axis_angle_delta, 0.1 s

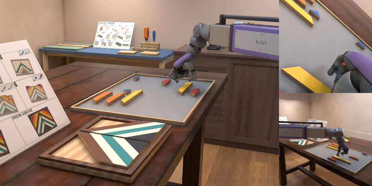R 518 -434 43, -21 1 -98, 98 -5 -21, 22, tips 16 19 106, 17 77 106, 7 36 86, -8 32 78, -18 32 70. Base. Camera 227 983 392, 32 -91 -27, -94 -33 1

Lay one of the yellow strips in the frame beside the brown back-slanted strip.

position: -0.6 -1.3 -0.6; rotation: -0.33 0.02 0.94 1.2; gripper: 2.2; thumb: 0.1 -0.1 0.0; index: 0.0 0.0 0.0; ring: 0.0 0.0 0.0; little: 0.0 0.0 0.1
base: 0.0 0.0 0.0
